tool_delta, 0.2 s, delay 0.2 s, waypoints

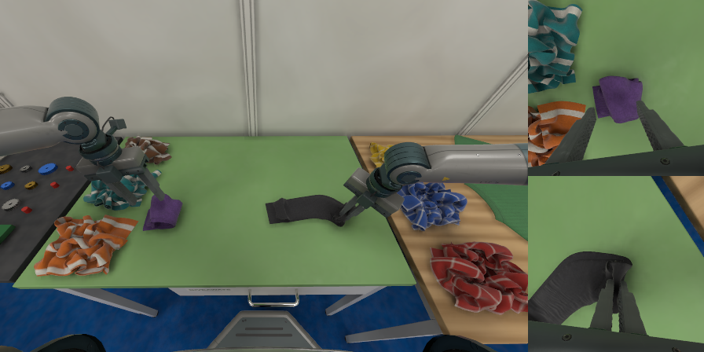R 260 540 322, -13 98 13, 72 18 -67, 9. L -341 465 331, 8 100 1, 99 -8 14, 70. Base. Head 0 48. Camera 1370, 0 75 67, 100 0 0

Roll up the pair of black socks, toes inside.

R498492490485500495495 L500499500 B499499500 E501500
